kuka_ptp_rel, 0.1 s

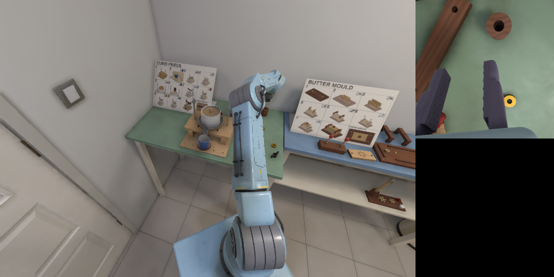R joints 20 61 -48 61 -107 -53 -18, 646 -486 146, 41 -33 -85, -63 -77 0, 38. Torso joints 537. Base. Head -23 46. Camera 14 153 676, 64 -27 -72, -39 -92 0

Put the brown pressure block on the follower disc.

PTP_REL {A1 2.91, A2 3.21, A3 -0.23, A4 -5.96, A5 -0.22, A6 -1.79, A7 3.70}
